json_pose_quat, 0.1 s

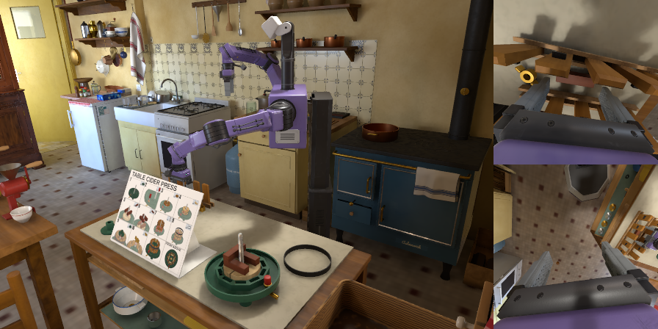R 370 -207 486, 0 0 -100, 0 100 0, 94. L 546 217 78, 0 0 -100, 88 -48 -1, 94. Base. Camera -3 1705 794, 14 -93 -35, -99 -14 -4
{"right": {"position": [0.370, -0.207, 0.486], "rotation": [0.001, -0.001, 1.000, 0.001], "gripper": 0.094}, "left": {"position": [0.546, 0.217, 0.078], "rotation": [0.003, -0.861, -0.509, 0.000], "gripper": 0.094}, "base": [0.000, 0.000, 0.000]}

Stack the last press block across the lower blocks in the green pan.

{"right": {"position": [0.370, -0.206, 0.486]}, "left": {"position": [0.546, 0.217, 0.066], "rotation": [0.003, -0.863, -0.505, 0.000]}}
